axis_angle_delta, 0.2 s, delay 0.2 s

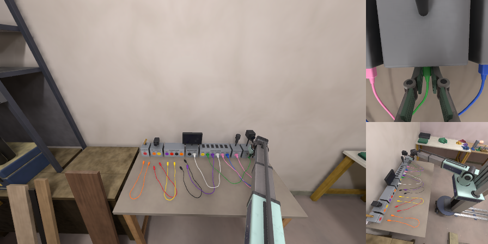R 850 -377 893, 33 0 -94, 0 -100 0, 13. Base. Camera 46 172 1692, 86 2 -50, 2 -100 0

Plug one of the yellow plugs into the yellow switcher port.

position: 0.0 0.0 0.1; gripper: 3.0
base: 0.0 0.0 0.0
